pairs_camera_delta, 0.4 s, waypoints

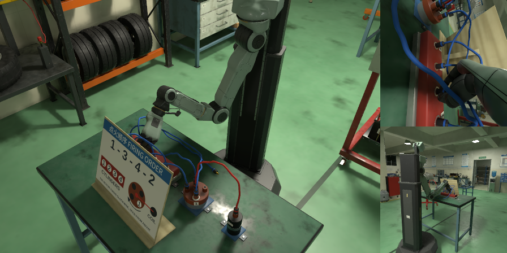R -214 90 1492, -55 64 53, 1 64 -77, 2, tips 17 42 148, 21 71 150, 8 54 75, -14 52 67. Base. Camera 1920, -1 -77 -64

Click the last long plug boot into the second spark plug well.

position x=+1 y=+7 z=+7 rotation rx=+0.1 ry=+0.0 rz=+0.0 grip=-2 thumb thumb_x=+4 thumb_y=+21 thumb_z=-7 index index_x=+4 index_y=-22 index_z=-8 middle middle_x=+0 middle_y=+0 middle_z=+2 ring ring_x=+0 ring_y=-2 ring_z=+3
